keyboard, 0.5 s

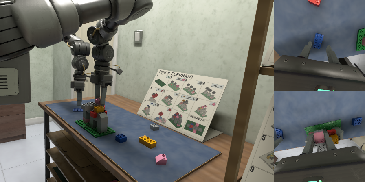R -150 216 825, -2 100 -1, 66 0 -75, 37. L -293 284 1002, 0 100 0, 21 0 -98, 50. Base. Camera 1127, 2 19 98, 100 -8 0

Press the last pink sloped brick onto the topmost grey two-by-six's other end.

R> d1 r16 s2 z4
